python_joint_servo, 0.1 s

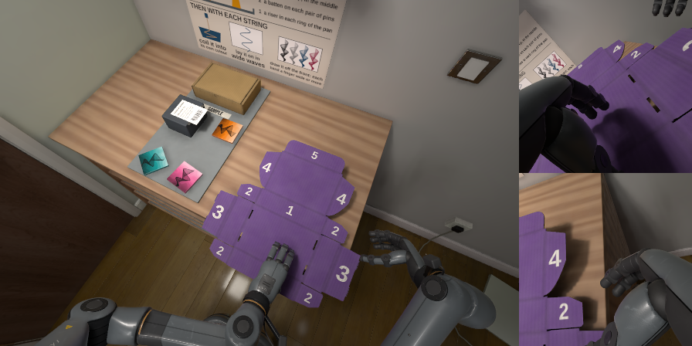R joints 23 13 20 92 40 -92 39, 613 -289 950, -5 79 -60, 85 -29 -44, 73, tips 17 2 123, 28 91 125, 6 92 125, -17 92 121. L joints 24 19 -73 101 -33 -74 83, 483 -79 879, 40 -4 -92, -91 9 -40, 91, tips 17 8 123, 28 -100 125, 6 -100 125, -17 -100 121. Torso joints 712. Base. Camera 403 -69 1636, 41 19 -89, 36 -93 -3
right.servo_j([0.394, 0.223, 0.351, 1.598, 0.699, -1.600, 0.684])
right.gripper.move(0.073)
right.move_thumb(0.017, 0.002, 0.123)
right.move_index(0.028, 0.091, 0.125)
right.move_middle(0.006, 0.092, 0.125)
right.move_ring(-0.017, 0.092, 0.121)
left.servo_j([0.412, 0.330, -1.280, 1.757, -0.568, -1.294, 1.449])
left.gripper.move(0.091)
left.move_thumb(0.017, 0.008, 0.123)
left.move_index(0.028, -0.100, 0.125)
left.move_middle(0.006, -0.100, 0.125)
left.move_ring(-0.017, -0.100, 0.121)
torso.move(0.712)
base.move(0.000, 0.000, 0.000)

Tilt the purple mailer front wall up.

right.servo_j([0.481, 0.227, 0.407, 1.456, 0.768, -1.606, 0.742])
right.gripper.move(0.075)
right.move_thumb(0.017, 0.000, 0.123)
right.move_index(0.028, 0.092, 0.125)
right.move_middle(0.006, 0.093, 0.125)
right.move_ring(-0.017, 0.093, 0.121)
left.servo_j([0.399, 0.343, -1.314, 1.718, -0.701, -1.262, 1.544])
left.gripper.move(0.090)
left.move_thumb(0.017, 0.006, 0.123)
left.move_index(0.029, -0.100, 0.125)
left.move_ring(-0.018, -0.100, 0.121)
